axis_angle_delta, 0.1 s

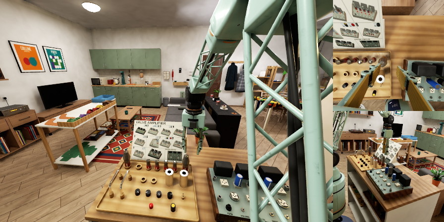R 599 -134 1081, -2 -2 -100, -52 -86 2, 63. Base. Head -17 20. Camera 69 184 1545, 90 -27 -34, -29 -96 0

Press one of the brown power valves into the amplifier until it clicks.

position: 1.8 2.0 -1.0; rotation: 0.75 -0.63 -0.19 1.6
base: 0.0 0.0 0.0
